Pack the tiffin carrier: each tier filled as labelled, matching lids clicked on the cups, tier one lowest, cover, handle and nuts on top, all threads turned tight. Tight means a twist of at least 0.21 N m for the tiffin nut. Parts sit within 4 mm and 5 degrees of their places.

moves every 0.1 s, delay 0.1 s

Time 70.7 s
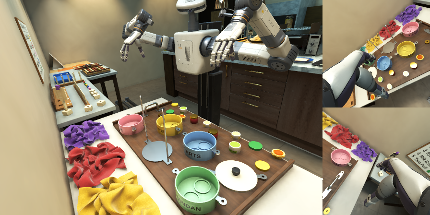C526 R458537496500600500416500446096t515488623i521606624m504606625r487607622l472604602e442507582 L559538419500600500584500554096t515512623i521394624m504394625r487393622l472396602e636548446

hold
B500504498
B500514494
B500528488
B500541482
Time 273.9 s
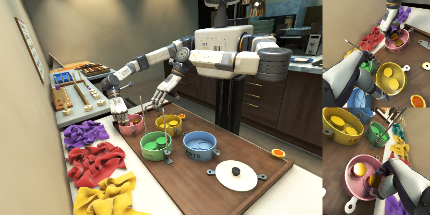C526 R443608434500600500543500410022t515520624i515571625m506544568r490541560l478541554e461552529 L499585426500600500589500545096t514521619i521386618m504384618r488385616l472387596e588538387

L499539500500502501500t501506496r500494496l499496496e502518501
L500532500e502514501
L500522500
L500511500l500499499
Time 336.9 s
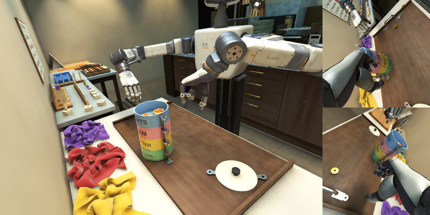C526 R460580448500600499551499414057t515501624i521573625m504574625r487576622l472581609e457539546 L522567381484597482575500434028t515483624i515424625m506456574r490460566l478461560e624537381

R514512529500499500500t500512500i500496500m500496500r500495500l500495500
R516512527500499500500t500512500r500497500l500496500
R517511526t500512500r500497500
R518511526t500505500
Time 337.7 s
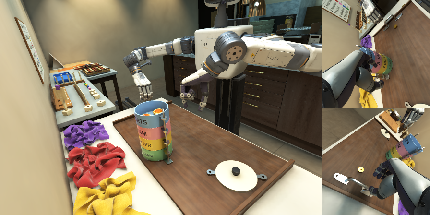C526 R473589469500600499554500416030t515522624i521567625m504568625r487569622l472571609e460543568 L522567381484597482575500434028t515483624i515424625m506456574r490460566l478461560e624537382

R510513514t500502500i500501500m500501500
R507512508i500501500m500501500
R503508503
R501504501
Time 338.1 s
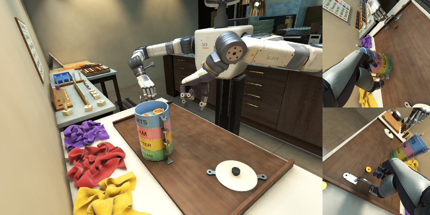C526 R476594474500600499554500416028t515525624i521568625m504568625r487569622l472571609e461543575 L522567381484597482575500434028t515483624i515424625m506456574r490460566l478461560e624538381

hold
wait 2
Lt500502500i500496500m500500501
Lt500514501i500482499m499497512r499500504l501500501
Lt500533497i503464493m498473535r498490529l501500515
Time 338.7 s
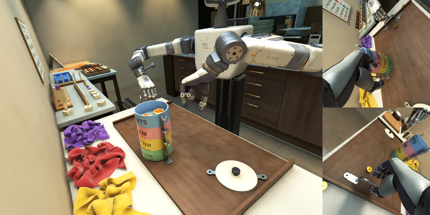C526 R476595475500600500554500416028t515525624i521568625m504568625r487569622l472571609e461543575 L522567381484597482575500434028t515483624i515423625m506456574r490460566l478461560e624538381

Lt500545487i505459487m497435539r496456548l497479541
Lt498539483i506465485m499420522r495422538l490440540
Lt498524485i504479487m500441502r499419511l490417510
Lt501510490m500471493r501447491l493432485
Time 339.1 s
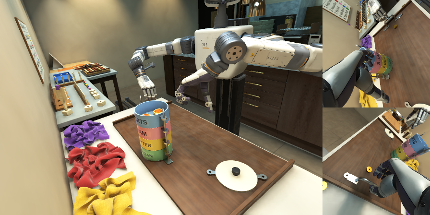C526 R476595475500600500554500416028t515525624i521568625m504568625r487569622l472571609e461543575 L522567381484597482575500434096t515526616i519381614m504401617r487424614l476444600e624538381

Lm500489495
Lr501493496l501492492
R500505500 L501502498501497500500t500493507i500511510m500510509r500510509l503509509
R500512500501499500500 L504506494501492500500t500488510l503509510
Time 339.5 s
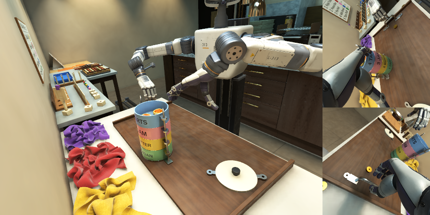C526 R476595475500600500554500416028t515525624i521568625m504568625r487569622l472571609e461543575 L522567381484597482575500434096t515536606i521371607m504371609r488371605l469376585e624538381

R500518500 L508510490502486500500i500512510m500512510r500513510l502509508
R501519500 L512514485503479500500t500491506i500515509m500513508r500513508l501511509
R501515500 L514517483504475500500t500495503i500514508m500513507r500513507l500511508
L515518481505473501500t500496503i500514507m500513505r500513505l500515509
